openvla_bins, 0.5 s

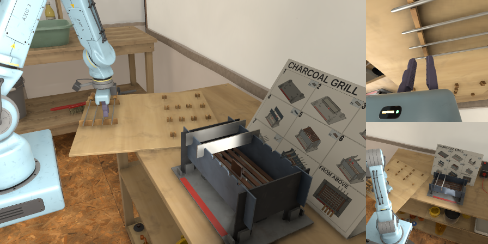R -270 -43 1023, -1 88 47, -16 -47 87, 22. Base. Camera 510, 1 -88 -47

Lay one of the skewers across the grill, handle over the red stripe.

127 135 132 128 128 127 78 128 128 128
